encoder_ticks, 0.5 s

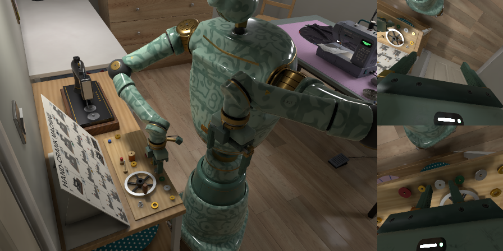R joints 72 25 -109 110 82 -84 132, 328 -75 40, 0 2 -100, 24 97 2, 40. L joints 138 63 -114 131 147 -107 99, 338 258 381, 0 0 -100, 0 100 0, 110. Torso joints 363. Base. Camera 802 599 940, -53 -57 -63, -77 64 7
2862,2331,804,3296,2978,1091,3554,40,3614,2760,749,3543,3716,828,3170,110,363,0,0,2048

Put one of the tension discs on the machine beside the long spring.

2854,2331,803,3288,2967,1098,3548,40,3614,2760,749,3543,3716,828,3170,110,363,0,0,2048
